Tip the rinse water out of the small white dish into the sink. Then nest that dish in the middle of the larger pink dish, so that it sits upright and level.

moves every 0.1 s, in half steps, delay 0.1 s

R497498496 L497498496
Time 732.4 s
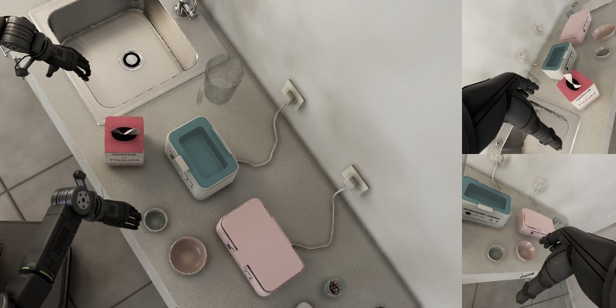C568 R480869339500600500600500501081t513490603i518589604m503590605r489590602l476588586e431809268 L441860431500600500400500499080t513510603i518411604m503411605r489410602l476412586e346831446

hold
Li501500500r500509501l500502501
Lm501500500r500536496l502520506
Li502500500m502500500r502553473l505545497
Lr502542457l506551473
Lr502518463l503530461
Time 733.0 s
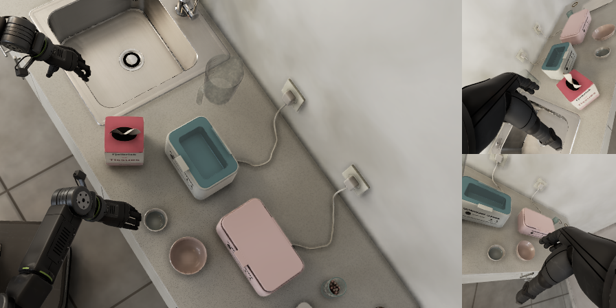C568 R480869339500600500600500501081t513490603i518589604m503590605r489590602l476588586e431809268 L441860431500600500400500499080t513510603i519411604m504411605r489448595l478436591e346831446

Ll502509469
Ll500500489
Li500501500r500500496l500500496
L511502496501502498500t500494501i500509501m500506500
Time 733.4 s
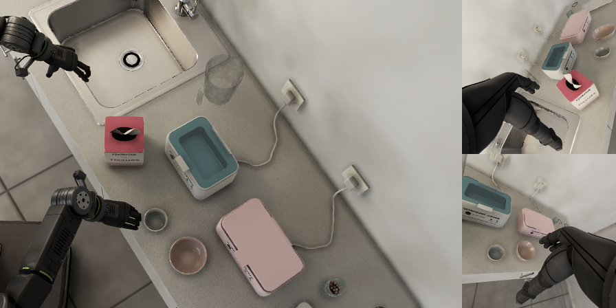C568 R480869339500600500600500501081t513490603i518589604m503590605r489590602l476588586e431809268 L441860431500600500400500499080t513511603i520411604m505411605r491466559l482468552e346831446

L529506494500504496500t500489501i500514501m500512500
L555516487502508492500t500488501i500513500m500512500
R498500499 L576528477502514487500t500488500i500512500m500512500
L589544464503522481500t500488500i500512500m500512500l501500500
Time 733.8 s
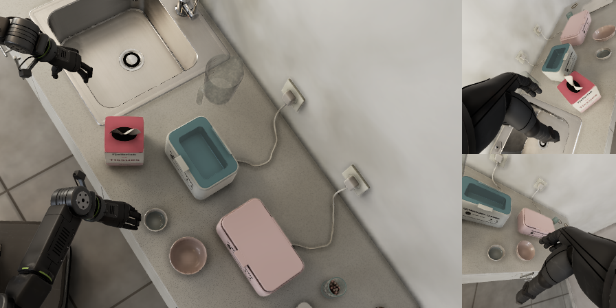C568 R480869339500600500600500501081t513490603i518589604m503590605r489590602l476588586e431809268 L445860431502600500400502501065t513500605i520425605m505421605r491466556l482468550e349831447

L595558451503530475500t500488500i500512500m500512500
L594568441504536469500t500488500i500512500m500512500
L588572434503538466500t500489500i500505500m500512500e579542539
L582576429503540466500t500491500i500505500m500505500
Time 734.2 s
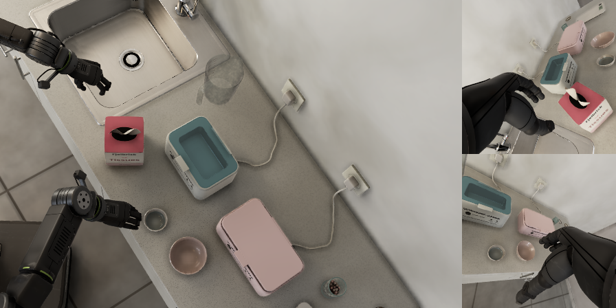C568 R480869339500600500600500501081t513490603i518589604m503590605r489590602l476588586e431809268 L460868425512599501402512514035t513486605i520440605m505436605r491466556l482467550e361833453

L577580424503540466500t500497500m500504500
L573584420501540467500i500501500
L571586415501540467500t501491498i499505499m500507498r500500499l500500499
L567590410500536469500t500498500i500501500m500501500r500499500
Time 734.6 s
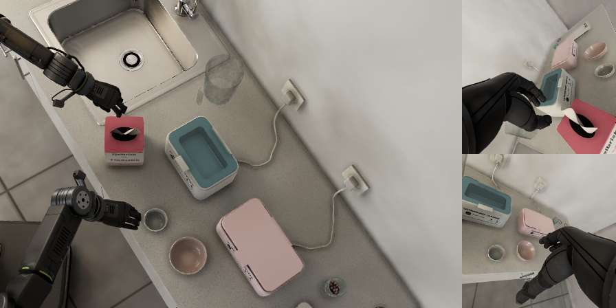C568 R480869339500600500600500501081t513490603i518589604m503590605r489590602l476588586e431809268 L474881414529596498410528535023t513479605i520444605m505443605r491466556l482467550e375843459

L564590407498530472500i500499500r500499500e605742505
L559590402496522476500r500500501e602744474
L554588395495514482500l500500501
L547586387495506488500
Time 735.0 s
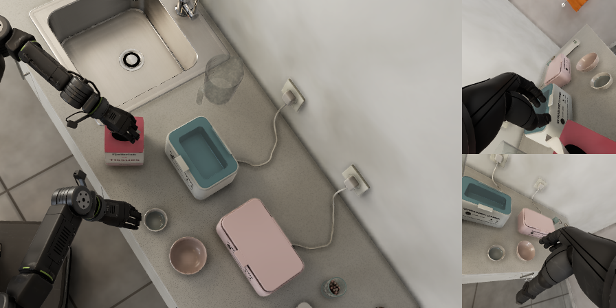C568 R480869339500600500600500501081t513490603i518589604m503590605r489590602l476588586e431809268 L485895401542590491423540549019t513477605i520444605m505445605r492466556l482467550e390875462

L539584381494496495500
L532582377492486503500r500500499
L523580377490474511500
L515574380488466514500
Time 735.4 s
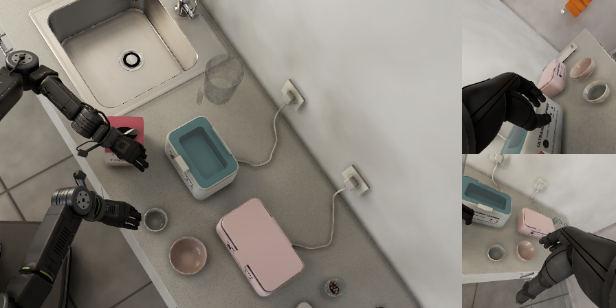C568 R480869339500600500600500501081t513490603i518589604m503590605r489590602l476588586e431809268 L492908384545588488425545548020t513477605i520444605m505444605r492466556l482467550e404902450

L506568385488460519500
L498564396491462518500
L494562408492468516500
L495560428496476512500
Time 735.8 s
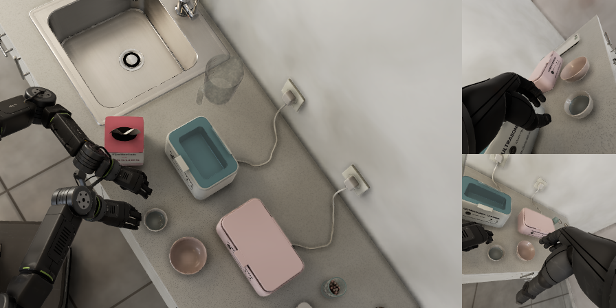C568 R480869339500600500600500501081t513490603i518589604m503590605r489590602l476588586e431809268 L494920366539592490413540530020t513477605i520444605m505444605r492466555l482467550e413920431

L500556451
L502544474498494504500
L502528487
hold
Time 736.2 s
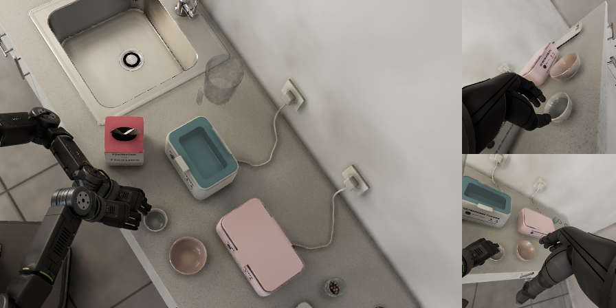C568 R480869339500600500600500501081t513490603i518589604m503590605r489590602l476588586e431809268 L494929357535593493409536520020t513477605i520444605m505444605r492466555l482467550e414926420

hold
L498500499
hold
hold
hold
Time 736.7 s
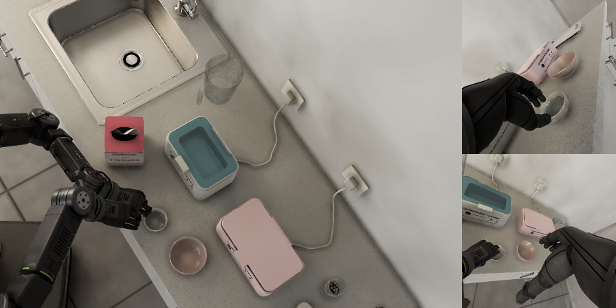C568 R480869339500600500600500501081t513490603i518589604m503590605r489590602l476588586e431809268 L494931356535593492409536520020t513477605i520444605m505444605r492466555l482467550e414927419

hold
L496496500
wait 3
L499500497
L504512497
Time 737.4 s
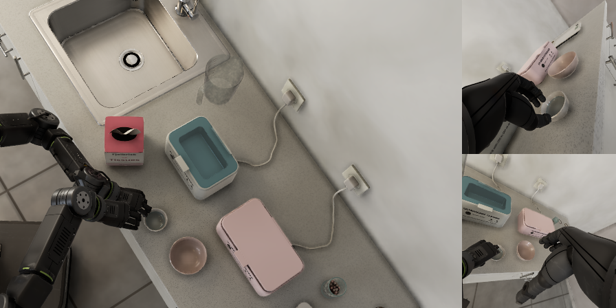C568 R480869339500600500600500501081t513490603i518589604m503590605r489590602l476588586e431809268 L494931356535593492409536520020t513477605i520444605m505444605r492466555l482467550e414927420

L508524497
L513538497
L513544495
L513544495503500499500
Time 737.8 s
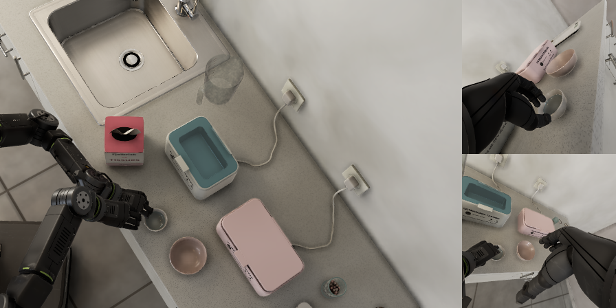C568 R480869339500600500600500501081t513490603i518589604m503590605r489590602l476588586e431809268 L495935356535594492409535520020t513477605i520444605m505444605r492466555l482467550e413927419

L513540495
L511532496
L508526497500500500500
L504516497
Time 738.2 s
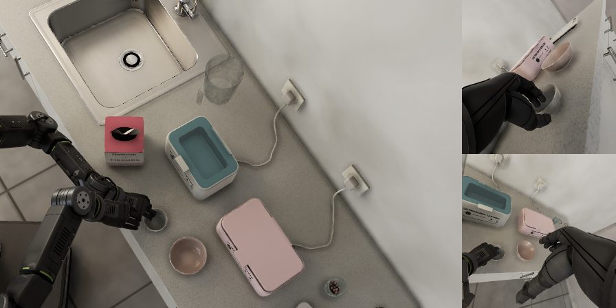C568 R480869339500600500600500501081t513490603i518589604m503590605r489590602l476588586e431809268 L498941356535593493409535521020t513477605i520444605m505444605r492466555l482467550e412929418

hold
hold
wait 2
Lt500494500i500505500m500505500
hold
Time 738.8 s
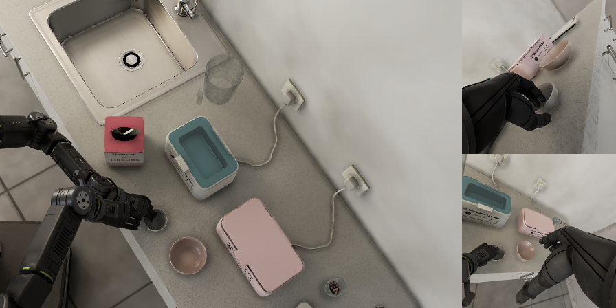C568 R480869339500600500600500501081t513490603i518589604m503590605r489590602l476588586e431809268 L498943355535594493409535521020t513477605i520444605m505444605r492466555l482467550e412929417

Lt500494500i500505500m500506500
Lt500495500i500505500m500506500
Lt500495500i500505500m500506500
Lt500495500i500505500m500506500
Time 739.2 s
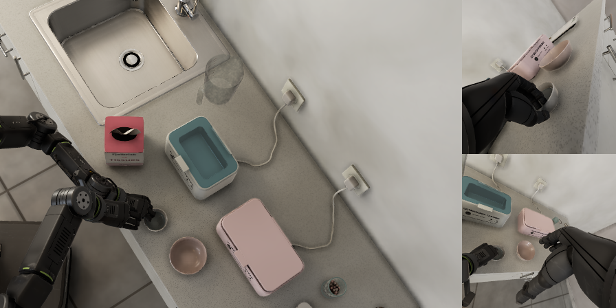C568 R480869339500600500600500501081t513490603i518589604m503590605r489590602l476588586e431809268 L498943355535594493409535521007t513470605i520450605m505451606r492466555l482467550e412929417

Li500505500m500503500
Lm500502499
Lt501483493i498507497m499509495r500500499l500500499
Lt504469483i497514492m499515490r500500497l501500498
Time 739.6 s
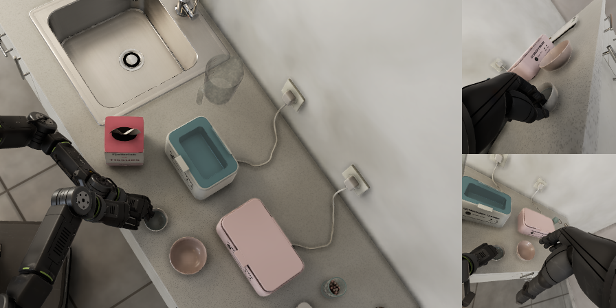C568 R480869339500600500600500501081t513490603i518589604m503590605r489590602l476588586e431809268 L498943355535594493409535521001t513468605i520454606m505454606r492466555l482467550e412929417

Lt504468482i497514492m499516490
Lt504472485i496513494m499514492l501499498
Li494510495r500500498l501500498
Lr500500498
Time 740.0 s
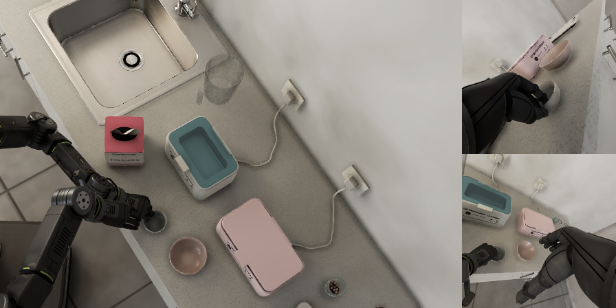C568 R480869339500600500600500501081t513490603i518589604m503590605r489590602l476588586e431809268 L498943355534594493409535521000t512467605i523457604m505455606r492466553l483467548e412929417

Lm497515491r500500498l500500498
hold
Lr500500498l500500498
hold
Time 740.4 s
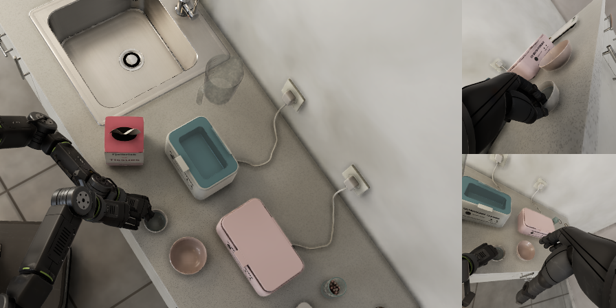C568 R480869339500600500600500501081t513490603i518589604m503590605r489590602l476588586e431809268 L498943355535594493409535521000t513466604i521455605m506455606r492466550l482467546e412929417

hold
R496498494 L498486499t505472485i495513494r500499498l500499499
R498496490 L497474501
R498494486 L496456503
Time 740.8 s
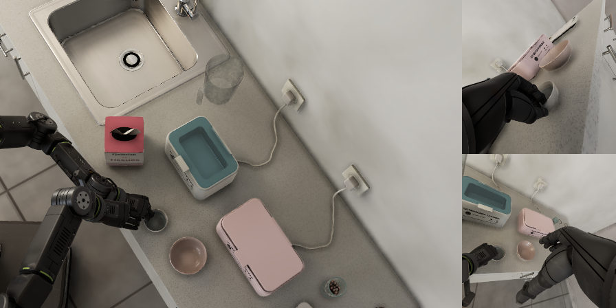C568 R480869339500600500600500501081t513490603i518589604m503590605r489590602l476588586e431809268 L498943355534594493409535521000t513466604i520455605m505455606r492466549l482467544e412929417

R497492483 L495442506500502500500
R496492480 L494424513500506500500t502473485i501517492r500499499l500499499e526472524
R496490480 L489410522500508500500t502470482i501519491m499513492e530464535
R497490479 L487398536501510498500t502467479i498521489m499515491e528454547
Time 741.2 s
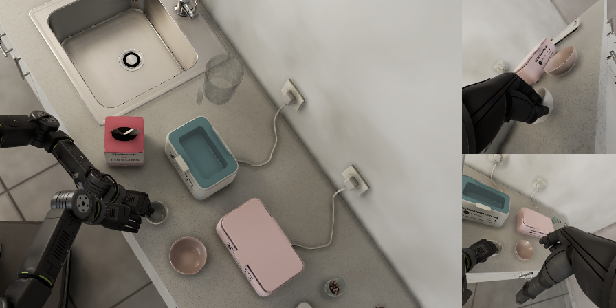C568 R480868337500600500600500501081t513490603i518589604m503590605r489590602l476588586e431809266 L498935356534594492409535521000t516465604i517453606m505458605r492465547l482466544e414927418

R497490479 L482390549501512498500t502465477m498518488r499499500
R497490479 L482386564501512498500
R497490479 L478386576501512498500e509416591
R498490477 L476392589501512498500e494396611
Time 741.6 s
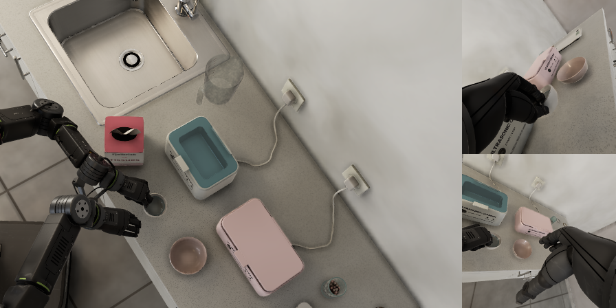C568 R480867333500600500600500501081t513490603i518589604m503590605r489590602l476588586e430809263 L496919363534593490410536527000t516464604i521453606m506456606r491464547l482465543e418920427

R496490476 L475398599e477382618
R497490474 L476410608498504499500e455390609
R497488474 L475418615498500499500t501466478
R497488474 L476430620498494499500
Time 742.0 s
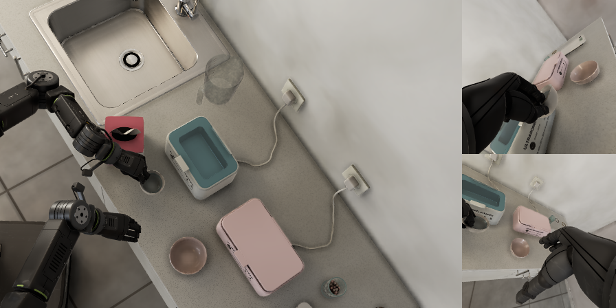C568 R481865330500600500600500501081t513490603i518589604m503590605r489590602l476588586e428809259 L493903377535593489412536531000t516464604i521453606m506456606r491464547l482465543e416904444

R498488472 L477440624499488497500
R496488471 L478452630499480497500e407424561
R496490471 L479464632501476498500
R497490474 L479478624501472498500
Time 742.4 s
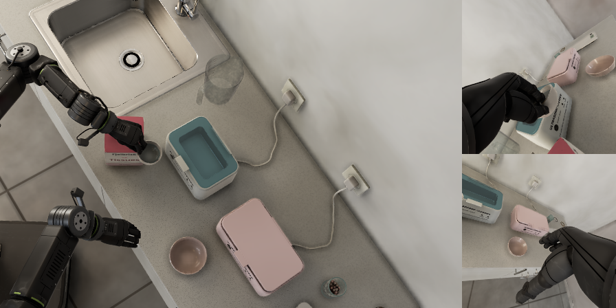C568 R481864326500600500600500501081t513490603i518589604m503590605r489590602l476588586e427810256 L490894397536593489411537526000t516464604i521454606m506456606r491464547l482465543e402890456

R498490477 L483486612501472498500e418418531
R498490477 L484496604501470498500t500466478e433482514
R497490474 L484506610501468498500e450552493
R497490474 L480518622501462498500e451592482
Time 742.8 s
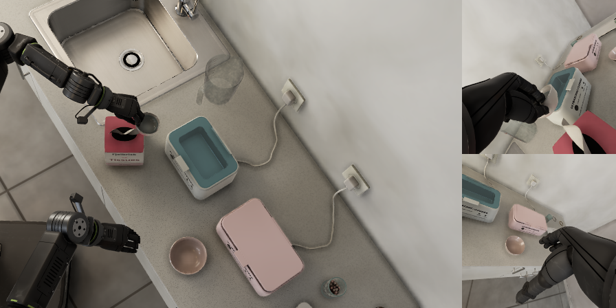C568 R480862323500600500600500501081t513490603i518589604m503590605r489590602l476588586e426810252 L487891416538592495408538513000t516464604i521454606m506456606r491464547l482465543e388878462

R498490472 L477532632501458498500
R497490474 L475544633501458498500
R497490474 L473556627503458499500
R497490474 L473568623503462499500t499467479
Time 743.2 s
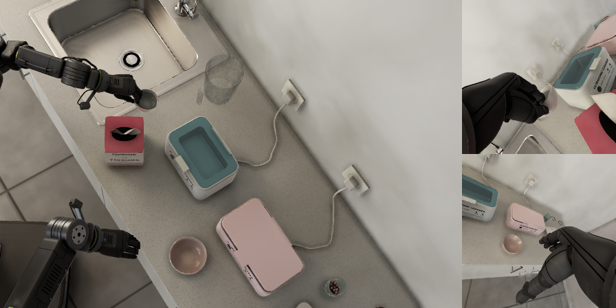C568 R481861319500600500600500501081t513490603i518589604m503590605r489590602l476588586e424811249 L485895435539592502408539495000t515464604i521454606m506456606r491464547l482465543e381892459

R498490472 L473578614503464499500
R497490474 L471588608501468498500
R497490474 L469596599501472498500
R496490476 L468600591501476498500e457548465
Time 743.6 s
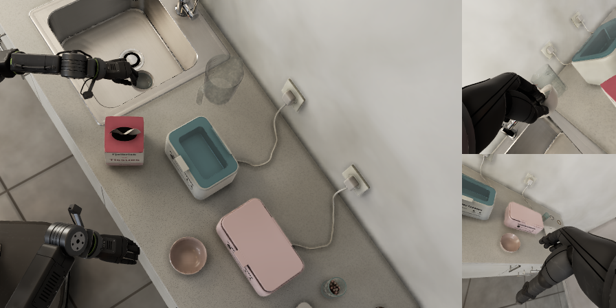C568 R481859315500600500600500501081t513490603i518589604m503590605r489590602l476588586e423812246 L481906454539592510411540478000t515464604i521454605m506456606r491464547l482465543e374903454

R498490477 L467602580503482499500
R497490479 L468598569503484499500
R497492479 L470590557500488500500
R498492481 L472580544500490500500
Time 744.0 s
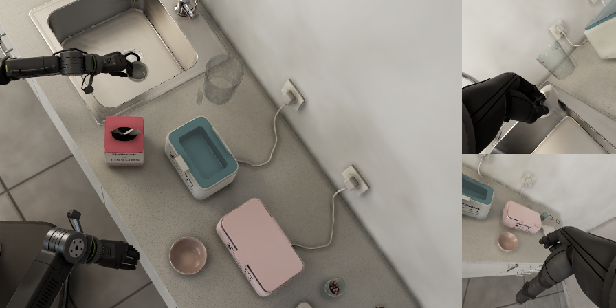C568 R481858312500600500600500501081t513490603i518589604m503590605r489590602l476588586e422812243 L477921468538591514414541468000t515464604i521454605m506456606r491464547l482465543e368910449

R498492481e491498491 L477568533
R497494483 L480554523501494498500
R497496487
Lt498467479i494521488
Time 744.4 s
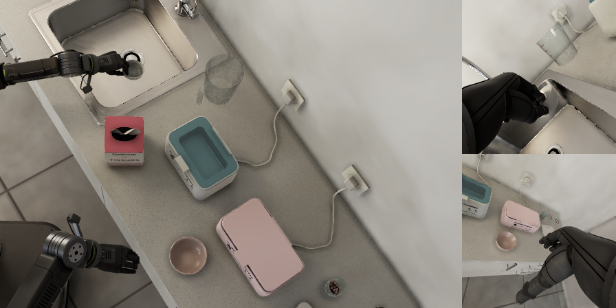C568 R481857310500600500600500501081t513490603i518589604m503590605r489590602l476588586e420813242 L473933475538591516416541464000t515464604i521454605m506456606r491464547l482465543e364913445

hold
hold
hold
hold
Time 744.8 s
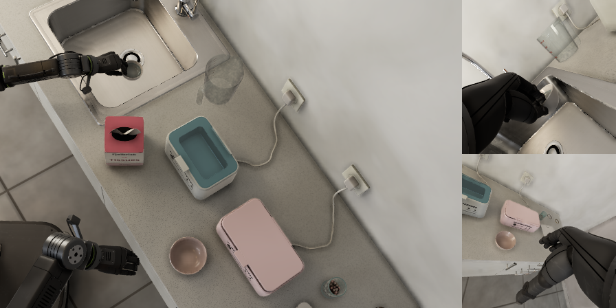C568 R481857309500600500600500501081t513490603i518589604m503590605r489590602l476588586e420812241 L473935476538591516417541463000t514465604i520454605m506455606r491464547l482465543e364914444

hold
R496498496 L497496496
R494496495 Li495519489m497520486
hold
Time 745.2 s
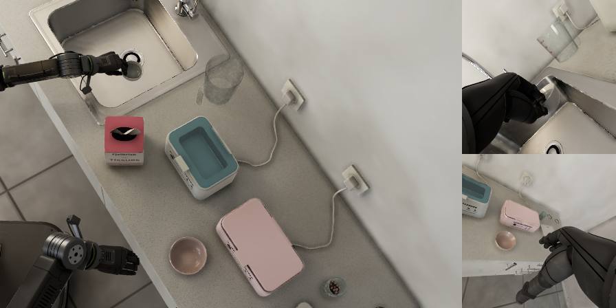C568 R481857309500600500600500501081t513490603i518589604m503590605r489590602l476588586e420812241 L473935476538591516417541463000t513464604i520455605m506455606r491464547l482465543e364914444

hold
hold
R497500496
hold
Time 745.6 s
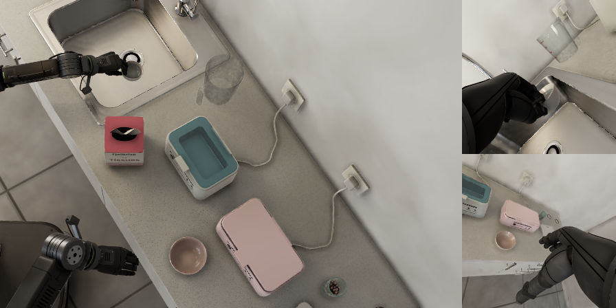C568 R480856309500600500600500501081t513490603i518589604m503590605r489590602l476588586e420812241 L473935476538591516417541463000t513464604i519455605m506455606r491464547l482465543e364914444

hold
hold
hold
Lt500468480
